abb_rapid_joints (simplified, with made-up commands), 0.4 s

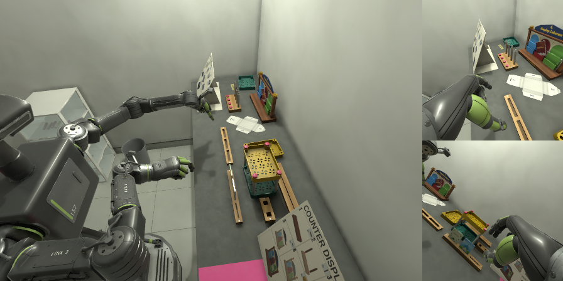R joints 101 10 -103 122 25 -89 106, 454 85 287, 52 14 -84, 81 22 54, 39, tips 15 20 124, 23 74 125, 7 74 125, -10 40 66, -21 39 59. L joints 64 59 -56 73 35 -82 111, 591 554 203, 44 -3 -90, 4 -100 5, 56, tips 15 2 125, 15 -95 125, 6 -43 74, -10 -40 66, -21 -39 59. Torso joints 453. Base. Camera 561 -422 925, 1 72 -69, 99 -9 -8
T_ROB_R: MoveAbsJ [101.3,9.6,-102.7,121.7,25.0,-89.5,105.7], v10, fine, tool0;
T_ROB_R: g_MoveTo 39.2;
T_ROB_R: Set_thumb [14.6,19.9,124.0];
T_ROB_R: Set_index [23.4,74.0,125.2];
T_ROB_R: Set_middle [6.6,74.2,125.4];
T_ROB_R: Set_ring [-10.0,40.0,65.9];
T_ROB_R: Set_little [-21.1,38.9,59.4];
T_ROB_L: MoveAbsJ [64.4,59.0,-55.8,73.2,35.0,-82.3,111.5], v10, fine, tool0;
T_ROB_L: g_MoveTo 56.0;
T_ROB_L: Set_thumb [15.1,1.5,124.8];
T_ROB_L: Set_index [15.1,-95.5,124.9];
T_ROB_L: Set_middle [6.1,-43.4,74.1];
T_ROB_L: Set_ring [-9.6,-40.2,65.8];
T_ROB_L: Set_little [-21.0,-39.1,59.3];
Set_torso [453.2];
Set_base [0.0,0.0,0.0];

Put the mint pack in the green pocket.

T_ROB_R: MoveAbsJ [101.3,9.5,-102.7,121.4,25.0,-89.4,105.6], v80, fine, tool0;
T_ROB_R: g_MoveTo 39.4;
T_ROB_R: Set_thumb [14.7,19.7,124.0];
T_ROB_R: Set_ring [-10.2,39.6,65.3];
T_ROB_R: Set_little [-20.9,39.0,58.6];
T_ROB_L: MoveAbsJ [64.4,58.8,-55.8,72.9,35.0,-82.2,111.3], v80, fine, tool0;
T_ROB_L: Set_index [15.1,-95.7,124.8];
T_ROB_L: Set_middle [6.1,-43.4,74.2];
T_ROB_L: Set_ring [-9.6,-40.2,65.3];
T_ROB_L: Set_little [-21.6,-39.1,59.4];
Set_base [-23.2,-17.8,0.1];
